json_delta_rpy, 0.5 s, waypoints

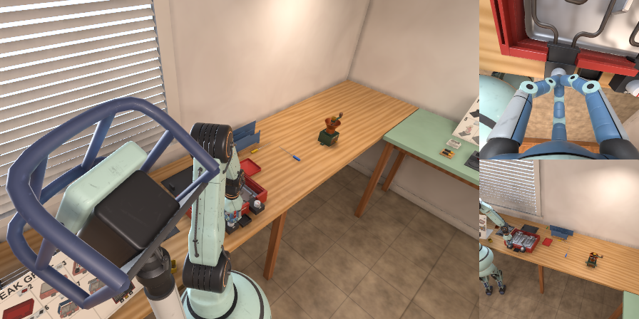R 65 -348 102, 0 -1 -100, -71 -71 0, 1, tips 0 -6 147, 8 5 147, -8 5 148. Base. Camera -239 394 1103, 27 -72 -64, -92 -39 4

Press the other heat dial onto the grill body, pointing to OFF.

{"arm": {"position": {"x": 0.7, "y": -0.7, "z": -10.5}, "rotation": {"roll": 0.1, "pitch": 0.0, "yaw": 0.0}, "grip": 0.35, "thumb": {"thumb_x": 0.0, "thumb_y": 33.5, "thumb_z": -25.5}, "index": {"index_x": -38.2, "index_y": -22.8, "index_z": -38.4}, "middle": {"middle_x": 39.8, "middle_y": -23.7, "middle_z": -41.0}}, "base": {"forward": 0.0, "left": -0.2, "turn_left": 0.0}}
